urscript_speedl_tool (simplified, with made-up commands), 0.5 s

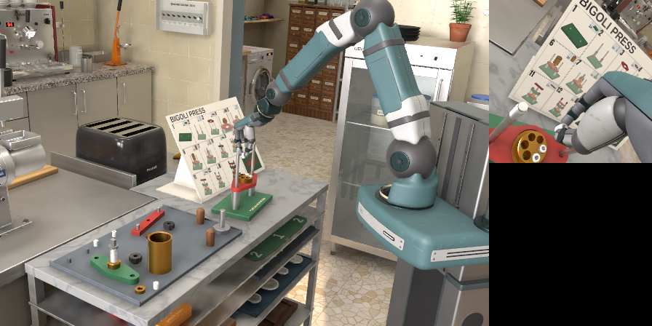R 25 490 1511, 0 100 0, -70 0 72, 1, tips 16 35 124, 16 57 125, 7 45 62. Base. Camera 670, 2 33 94, 100 -6 0

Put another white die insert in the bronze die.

speedl(in_tool([0.000, -0.001, 0.085, 0.00, 0.00, 0.00]), a=5)
rq_move(255)
set_thumb([0.000, 0.000, 0.000])
set_index([0.000, 0.000, 0.000])
set_middle([0.000, 0.000, 0.000])
set_base([0.000, 0.000, 0.000])
